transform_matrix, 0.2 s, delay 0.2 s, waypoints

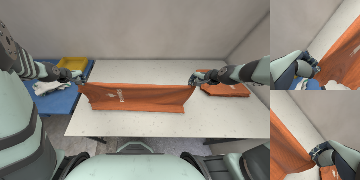R 448 -322 212, 0 0 -100, 100 -2 0, 0, tips 11 43 100, 22 45 105, 2 50 106, -10 43 103. L 456 293 215, -1 1 -100, -100 2 1, 1, tips 13 -36 102, 16 -51 105, 4 -49 105, -11 -46 103. Base. Head 0 54. Camera 126 -1 609, 59 0 -81, 0 -100 0
right matrix: 0.018 1.000 0.000 0.448 1.000 -0.018 -0.004 -0.322 -0.004 0.000 -1.000 0.212; gripper: 0.000; thumb: 0.011 0.043 0.100; index: 0.022 0.045 0.105; middle: 0.002 0.050 0.106; ring: -0.010 0.043 0.103
left matrix: -0.017 -1.000 -0.006 0.456 -1.000 0.017 0.009 0.293 -0.009 0.006 -1.000 0.215; gripper: 0.001; thumb: 0.013 -0.036 0.102; index: 0.016 -0.051 0.105; middle: 0.004 -0.049 0.105; ring: -0.011 -0.046 0.103
base: 0.000 0.000 0.000
head: -0.001 0.942

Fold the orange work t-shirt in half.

right matrix: 0.025 1.000 -0.002 0.409 1.000 -0.025 -0.004 -0.321 -0.004 -0.002 -1.000 0.239; thumb: 0.017 0.062 0.088; index: 0.017 0.032 0.097; middle: 0.004 0.039 0.100; ring: -0.010 0.042 0.102
left matrix: -0.026 -1.000 -0.005 0.417 -1.000 0.026 0.000 0.294 0.000 0.005 -1.000 0.242; gripper: 0.000; thumb: 0.017 -0.061 0.088; index: 0.017 -0.034 0.098; middle: 0.004 -0.041 0.101; ring: -0.011 -0.045 0.102
head: 0.008 0.942
